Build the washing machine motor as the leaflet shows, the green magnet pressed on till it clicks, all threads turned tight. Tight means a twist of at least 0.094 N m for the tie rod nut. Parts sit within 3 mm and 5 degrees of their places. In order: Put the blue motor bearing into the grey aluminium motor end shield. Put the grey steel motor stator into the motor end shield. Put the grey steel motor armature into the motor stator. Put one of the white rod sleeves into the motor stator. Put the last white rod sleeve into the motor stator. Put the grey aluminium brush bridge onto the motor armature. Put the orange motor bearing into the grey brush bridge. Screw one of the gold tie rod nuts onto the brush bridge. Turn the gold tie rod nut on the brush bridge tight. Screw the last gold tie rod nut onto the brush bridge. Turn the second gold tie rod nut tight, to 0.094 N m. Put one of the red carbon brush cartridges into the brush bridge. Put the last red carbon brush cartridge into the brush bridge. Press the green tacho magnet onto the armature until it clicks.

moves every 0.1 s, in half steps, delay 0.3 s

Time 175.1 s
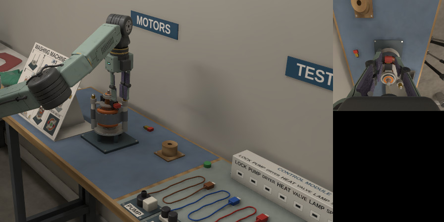C522 R460647641500600500423500436030e418616567

R517492527502574501500e512492524
R521498534502582501500e515496528
R526504541504592500500e509486530
R529510543505600498500e503476529
R536524548506606497500e516500529
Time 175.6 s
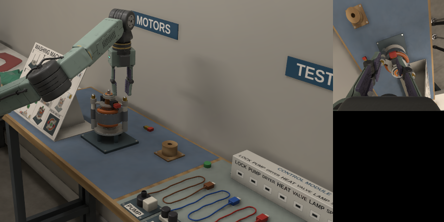C522 R463643646499600501402499480036e420612573

R540542548506608497500e528522528
R544558546505606496500e532536528
R545568544503606495500e525524529
R543574543503604495500e529530536
R544578541501604494500e531536539
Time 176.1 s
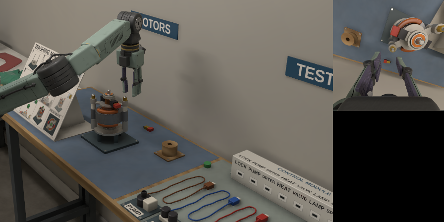C522 R472649658504600505425500566036e425613581

R547582540501606494500e530530550
R546582542499606493500e526520559
R539574537499598493500
R533568531498590495500
R524550519499568497500
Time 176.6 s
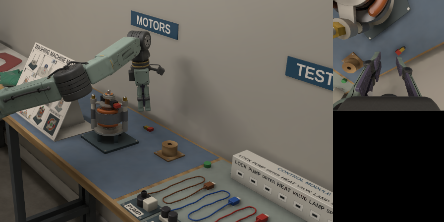C522 R484670669510599499511500599036e432620594

R512536511499546497500
R505518503499524497500
R502506501499510497500
hold
hold
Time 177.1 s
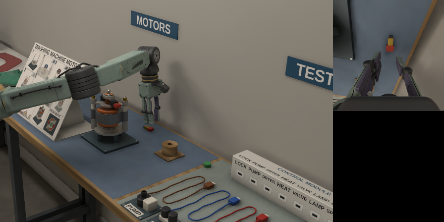C522 R490684675510599491567500574036e436624605

R499518502502496501500
R498536504502494501500
R498542504
R499530502
R500516500
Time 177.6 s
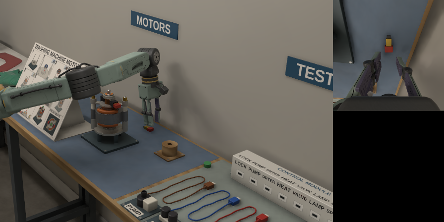C522 R490686675510599491568500573036e436626604

hold
hold
hold
R500500500500500500464
hold
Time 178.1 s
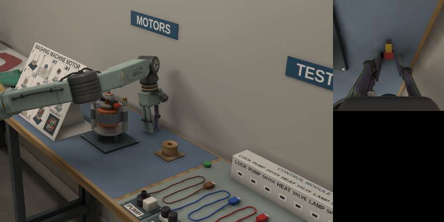C522 R490692676510599491567500574036e437628604

hold
hold
hold
hold
hold
hold
